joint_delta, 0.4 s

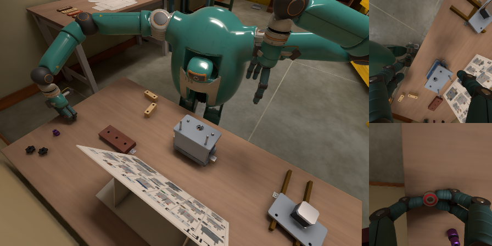R joints 66 83 -77 70 -78 67 96, 462 -555 -1, 1 1 -100, 12 99 1, 21, tips 0 -21 129, 12 18 130, -12 16 130. L joints 109 82 -57 122 -56 105 84, 317 224 333, 0 0 -100, 98 21 0, 107, tips 0 63 145, 12 -62 146, -12 -62 146. Torso joints 474. Base. Camera 845 155 682, -63 -19 -75, -34 94 6

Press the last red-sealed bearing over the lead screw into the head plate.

R499499500499500499499484t500505499i500496499m500497499 L500499500500500500500501t500501500i500500500m500500500 B500500500
